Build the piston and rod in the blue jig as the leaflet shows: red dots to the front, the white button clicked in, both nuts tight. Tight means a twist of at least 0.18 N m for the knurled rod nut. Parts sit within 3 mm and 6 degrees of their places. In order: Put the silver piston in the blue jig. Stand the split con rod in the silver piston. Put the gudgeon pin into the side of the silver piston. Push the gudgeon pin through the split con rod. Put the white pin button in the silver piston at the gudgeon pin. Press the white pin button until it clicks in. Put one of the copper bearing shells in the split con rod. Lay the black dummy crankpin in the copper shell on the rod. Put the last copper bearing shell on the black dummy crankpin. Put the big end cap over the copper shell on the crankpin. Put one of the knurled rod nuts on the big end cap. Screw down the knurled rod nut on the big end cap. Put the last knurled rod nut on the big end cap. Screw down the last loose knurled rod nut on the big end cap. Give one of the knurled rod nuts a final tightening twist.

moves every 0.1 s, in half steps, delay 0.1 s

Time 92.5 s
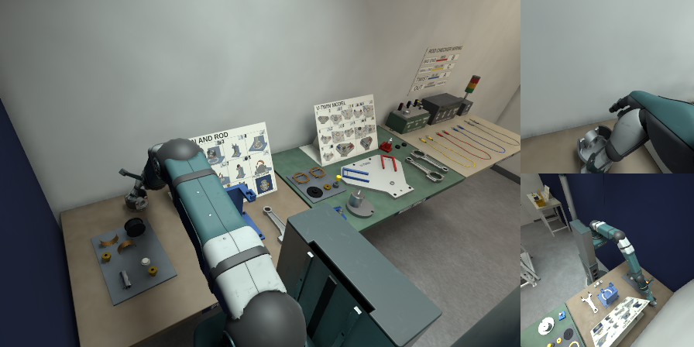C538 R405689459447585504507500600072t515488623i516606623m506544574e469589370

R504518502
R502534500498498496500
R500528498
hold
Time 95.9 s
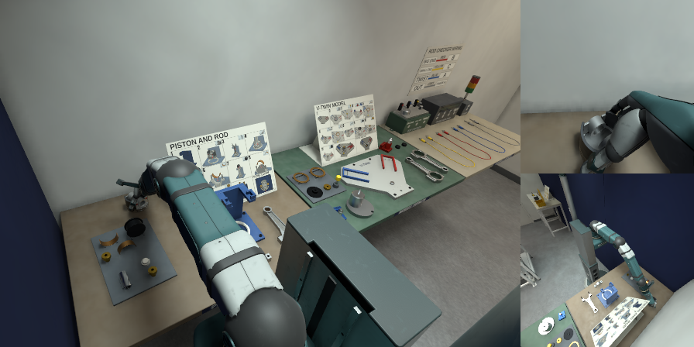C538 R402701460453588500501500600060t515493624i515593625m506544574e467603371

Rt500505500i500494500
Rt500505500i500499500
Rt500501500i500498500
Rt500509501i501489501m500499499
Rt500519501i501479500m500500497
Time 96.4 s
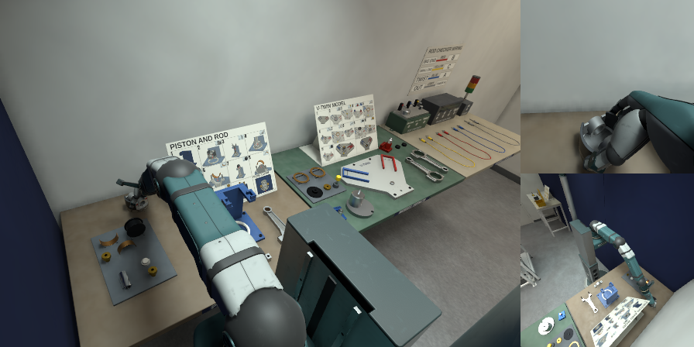C538 R402701460453588500501500600052t515499624i515589625m506544574e467603371

Rt501529499i502471497
Rm501500497
Rm501500497
Ri502472497m500500497
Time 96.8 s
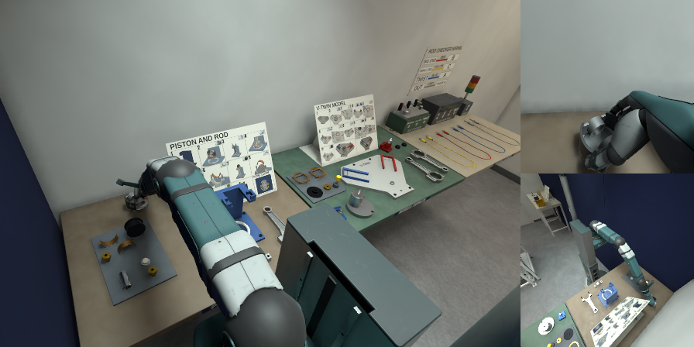C538 R402701460453588500501500600050t515501624i515588625m507544570e467603371

Rm500500497
hold
Rm500500497
hold
Rm500500497
R500494500
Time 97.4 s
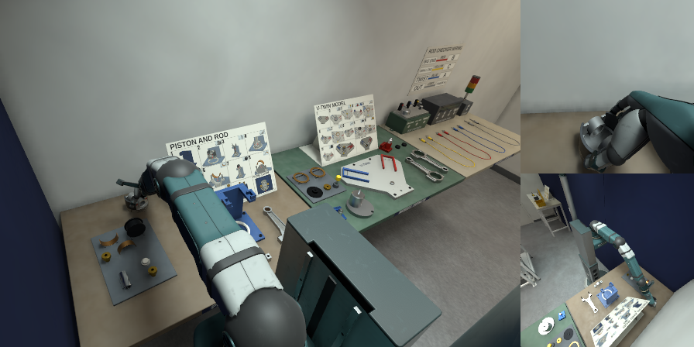C538 R402701460453588500501500600050t515501624i515587625m506544565e467603371

R500478500
R498456496m500501498
R497430486500498500500
R495418465500496500500
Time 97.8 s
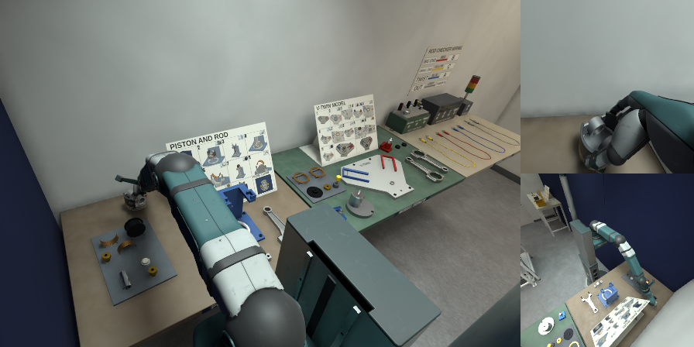C538 R402694459453588500500500600051t515500624i515587625m506545563e467595370

R491418441500494500500
R488426423500492500500
R485432411500490500500
R483436406498490498500
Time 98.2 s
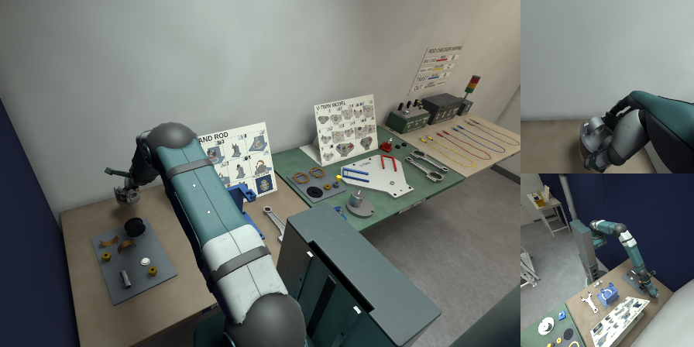C538 R400678444452588498495499600051t515500624i515587625m506545562e467574363

R481438406498488498500
R483438406500488500500
R481436406500488500500
R481434406498488500500
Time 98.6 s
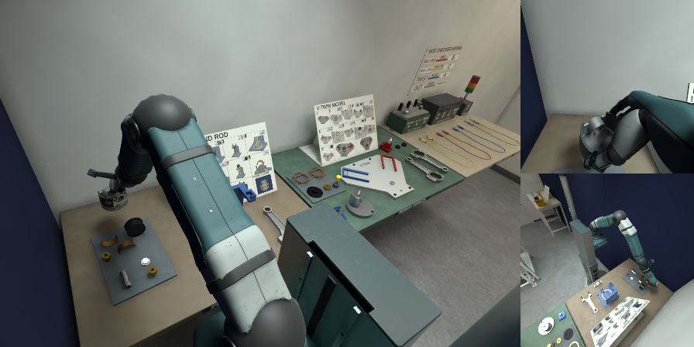C538 R397665425453588495487499599051t515500624i515587625m506545562e468557352

R481434408498488500500
R483434408498488500500
R483432410498486498500
R483434414500486498500
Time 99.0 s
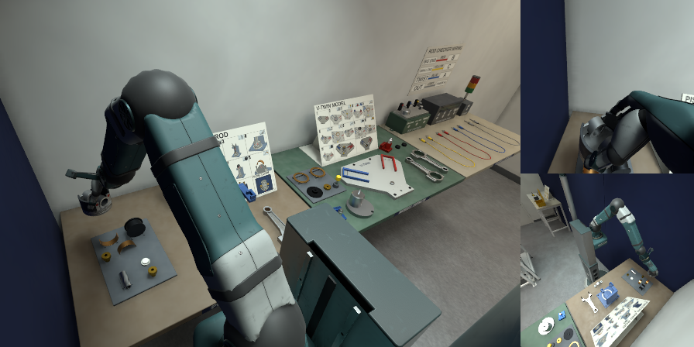C538 R394652406454588490478500598051t515501624i515587625m506545562e471544340

R484440424500488500500t503528499
R487454441498492500500
R491474467498496500500
hold
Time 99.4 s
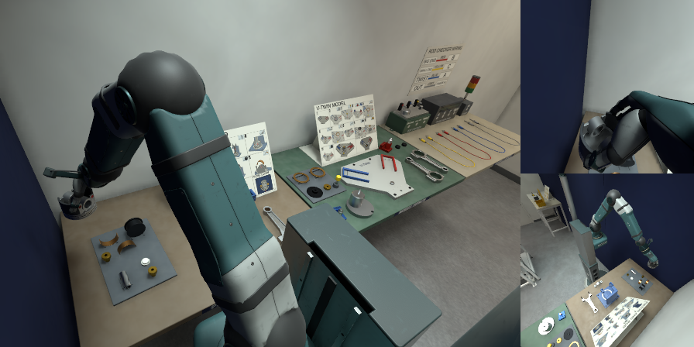C538 R392642394455588487472500596051t516500624i515587625m506545562e475537332

hold
hold
hold
hold
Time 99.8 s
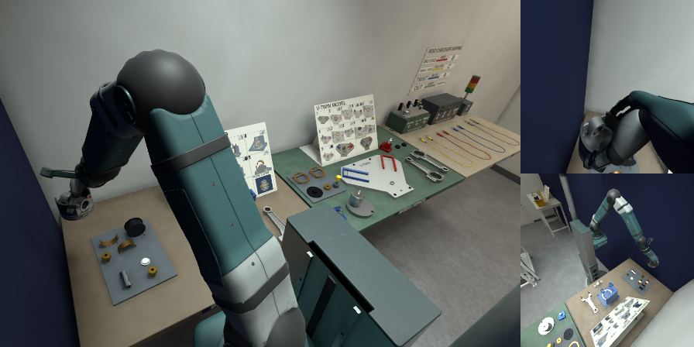C538 R392642394455588487472500596051t516500624i515587625m506545562e475537332

hold
hold
B498500500
B492500500
B482500500
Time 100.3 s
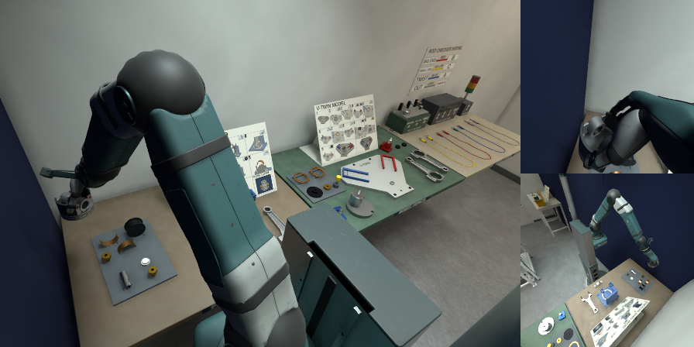C538 R393642395455588487472500596051t516500624i515587625m506545562e476537332

B470500500
R506496500 B460500499
B451500499
B444500499
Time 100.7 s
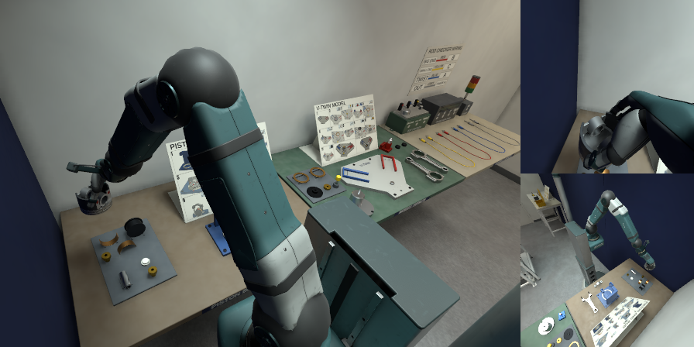C538 R407642403455588487472500596051t516500624i515587625m506545562e489537341

B438500500
B434500500
B432500499
B432500499
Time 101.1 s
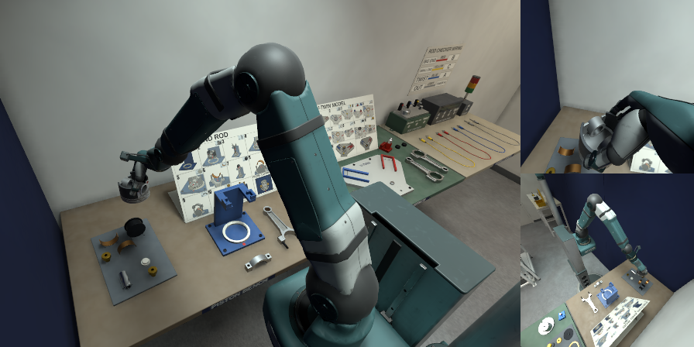C538 R430642418455588487472500596051t516500624i515587625m506545562e513537355

B434500499
B437500500
R500498500 B443500500
B449500500
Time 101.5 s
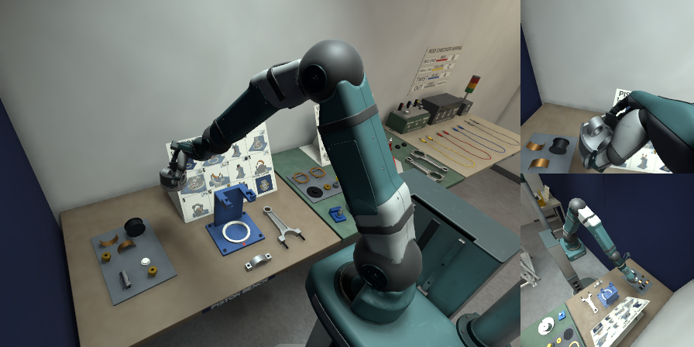C538 R453642432455588487472500596051t516500624i515587625m506545562e536537369

Rt501528499 B458500499
B468500500
B479500500
B490500500
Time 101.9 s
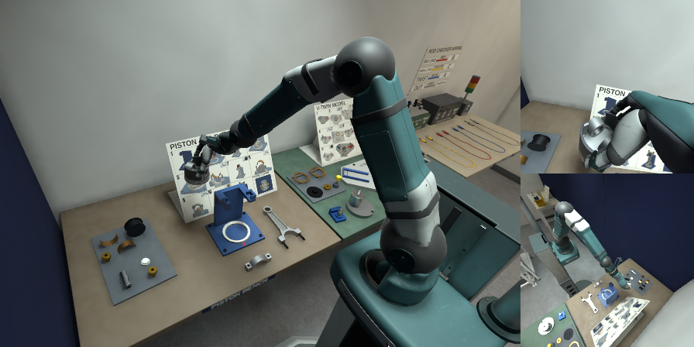C538 R466642439454588487472500596051t515500624i515587625m506545562e548537376

hold
hold
hold
hold
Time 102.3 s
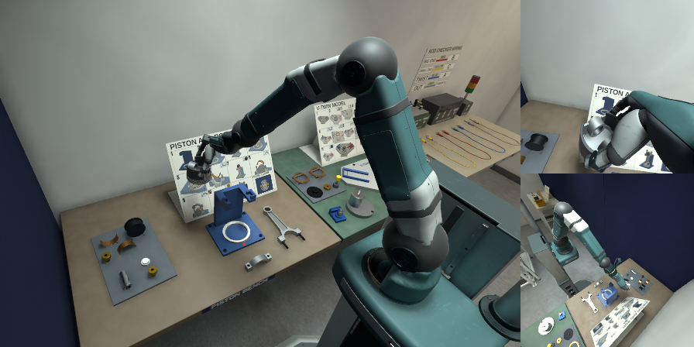C538 R466642439455588487473500596051t515500624i515587625m506545562e549537377

hold
hold
R503520482500498500500
R507542464500496500500
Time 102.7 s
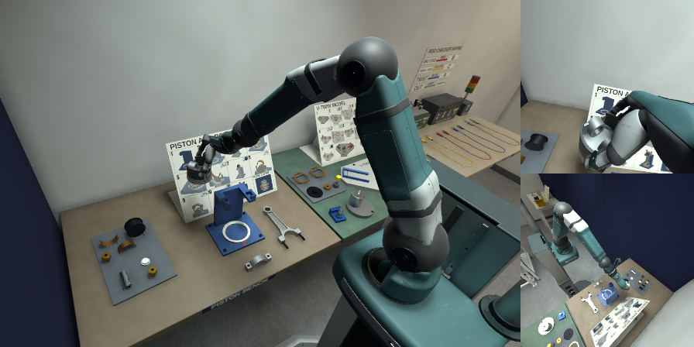C538 R466644438455588487472500596051t515500624i515587625m506545562e548537377

R508562446500494500500
R509572439500492500500
R511576433500490500500
R512576431500490500500
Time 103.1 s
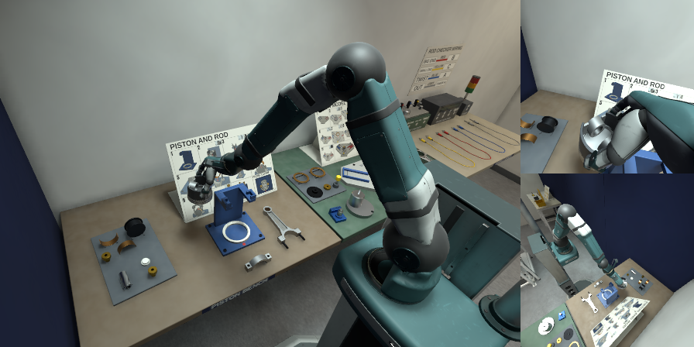C538 R468659426456588484467500594051t515500624i515587625m506545562e543541378

R512574429500490500500
R510574429498490500500
R510574429498490500500
R510574429500488500500
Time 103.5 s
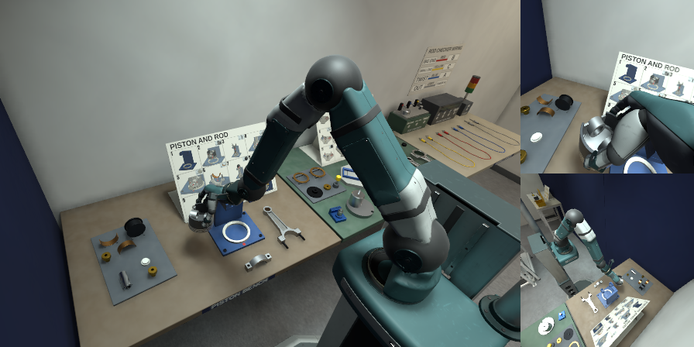C538 R471675411457588481460500592051t515500624i515587625m506545562e534548379

R509570437500490500500
R508568448500492500500
R505560466500494500500
R501550484
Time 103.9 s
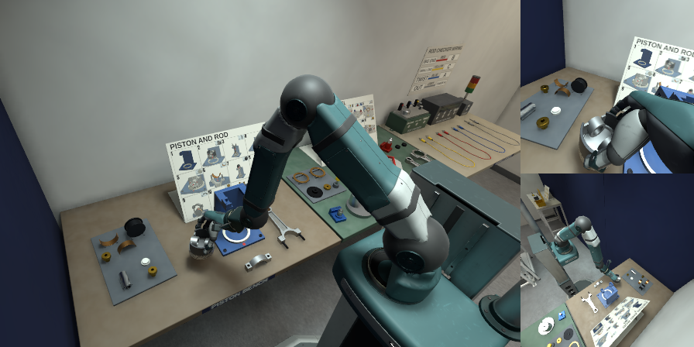C538 R473690401458588479454500589051t515500624i515587625m506545562e525558380

R500538494
R500528498
R500516498
hold
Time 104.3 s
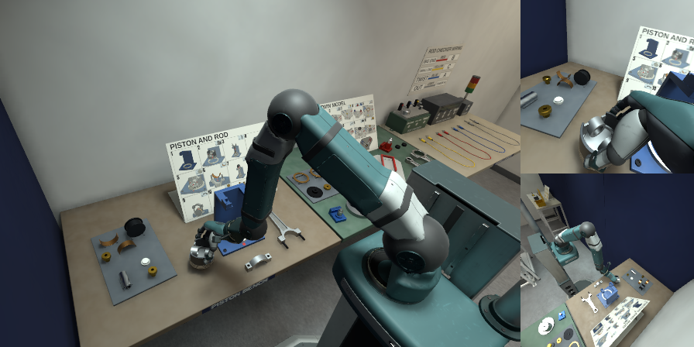C538 R473696400458588478454500589051t515500624i515587625m506545562e521564381

hold
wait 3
R502498502
hold
hold
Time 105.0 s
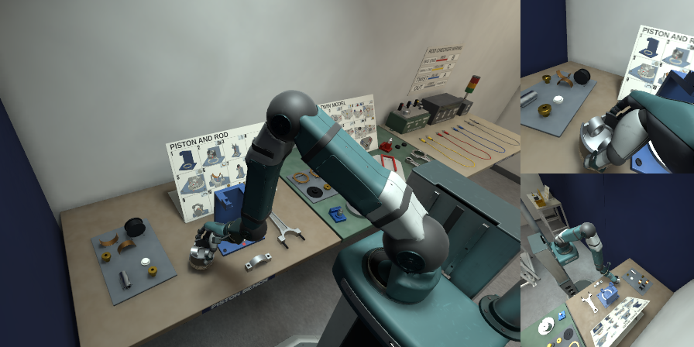C538 R473696400458588478454500589051t515500624i515587625m506545562e522564381

hold
R498510498
R498524498502498498500
R500526498502496498500
R500518500
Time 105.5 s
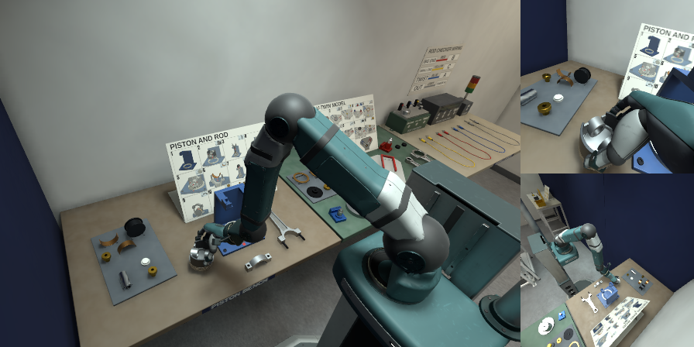C538 R472700400459589478453500588051t515500624i515587625m506545562e520568382

R500508500
hold
hold
R498500500505490490500
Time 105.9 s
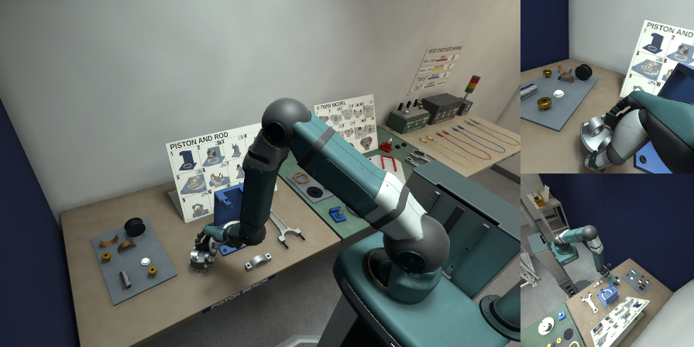C538 R472701400459589478452499588051t515500624i515587625m506545562e519569382

R496500500509482483500
R496500500512476479500
R496500498514474479500
R496500498516472479500
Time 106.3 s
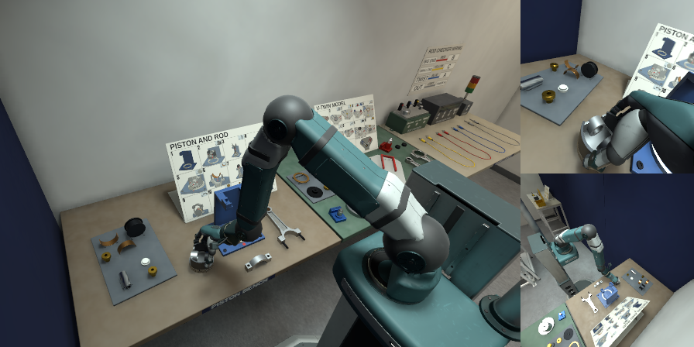C538 R472701400473594480441500581051t517500625i515587625m506545562e520566381

R496500496516470481500
R494500496515470483500t499529499
R494500496515470485500
R496500496517470485500
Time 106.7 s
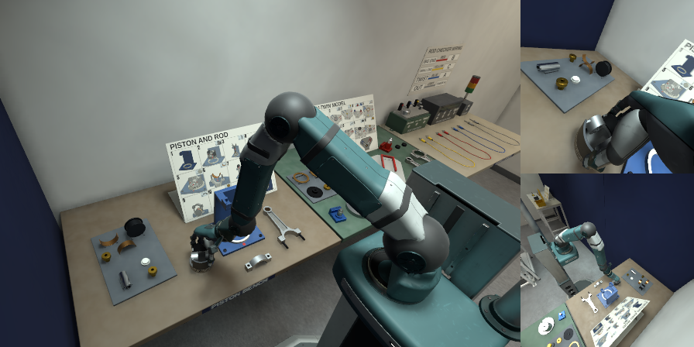C538 R472701400489599487425500566051t517500625i515587625m506545562e520564379

R498502496517470487500
R496502496517470487500
R496502496517470489500
R498502496519470491500
